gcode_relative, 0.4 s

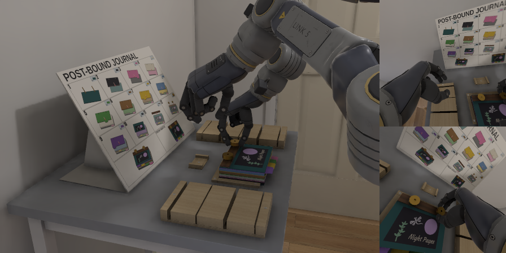R 445 -44 57, 0 0 -100, 99 -17 0, 17, tips 16 31 124, 24 63 126, 6 64 125, -10 42 56, -22 42 51. L 462 157 192, 9 -33 -94, -96 -30 1, 26, tips 15 -26 124, 24 -67 125, 6 -68 125, -10 -40 66, -21 -39 59. Base. Camera 281 813 414, 30 -89 -34, -95 -31 -3

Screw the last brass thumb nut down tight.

T1 G91 G1 X-1.4 Y0.1 Z0.7 A-0.5 B0.1 C-12.1 S2.6
T1 M100 (thumb) -1.0 -0.6 0.3
T1 M100 (index) -1.0 -2.1 -0.2
T1 M100 (ring) 0.5 1.5 -0.6
T2 G91 G1 X0.2 Y0.6 Z-0.2 A0.0 B0.0 C0.0 S26.4
